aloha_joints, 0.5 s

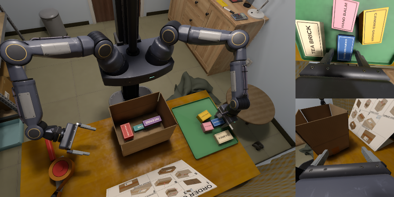R joints 70 53 34 85 21 62 52, 457 -359 155, 37 83 -42, 92 -40 0, 108. L joints 44 65 35 72 -63 56 -79, 537 397 30, 0 0 -100, -100 0 0, 70. Torso joints 565. Base. Camera 741 -224 918, -47 23 -85, 34 94 7
[0.765, 1.134, 0.606, 1.256, -1.107, 0.986, -1.373, 0.63, 1.228, 0.933, 0.595, 1.489, 0.362, 1.086, 0.901, 0.98, 0.565, 0.000, 0.000, 0.000]

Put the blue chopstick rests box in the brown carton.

[0.776, 1.155, 0.619, 1.251, -1.135, 0.984, -1.372, 0.61, 1.228, 0.933, 0.595, 1.489, 0.362, 1.086, 0.901, 0.98, 0.565, 0.000, 0.000, 0.000]
